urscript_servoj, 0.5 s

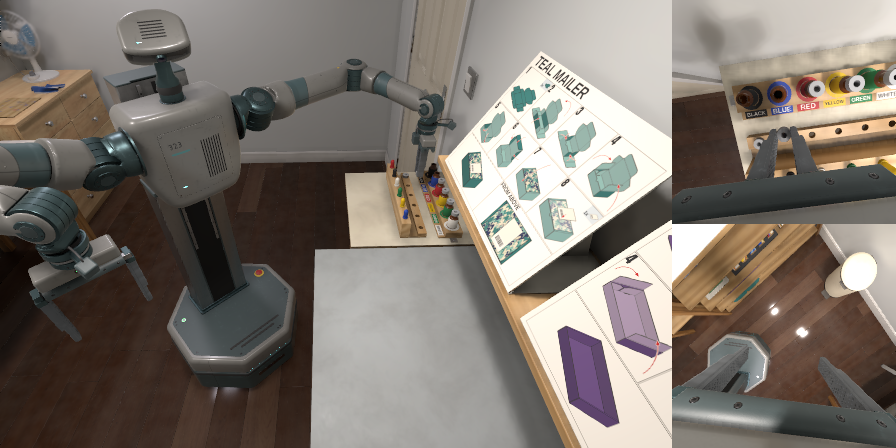R joints -25 120 31 127 -66 76 -132, 435 -372 236, 0 0 -100, 0 -100 0, 128. L joints 60 93 -64 92 91 -85 48, 423 701 86, 0 -1 -100, 75 -66 1, 24. Torso joints 648. Base. Camera 1061 -334 856, -55 51 -66, 68 73 0
servoj([-0.4311, 2.1016, 0.5447, 2.2133, -1.1492, 1.3301, -2.2962]) # right
rq_move(0) # right
servoj([1.0441, 1.6194, -1.1204, 1.6143, 1.5968, -1.4889, 0.8454]) # left
rq_move(208) # left
set_torso([0.648])
set_base([0.000, 0.000, 0.0000])

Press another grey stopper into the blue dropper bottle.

servoj([-0.4286, 2.1000, 0.5443, 2.2154, -1.1494, 1.3312, -2.2951]) # right
servoj([1.1180, 1.4686, -1.0255, 1.3161, 1.5035, -1.6457, 0.6789]) # left
rq_move(255) # left
set_base([0.000, 0.000, -0.0001])
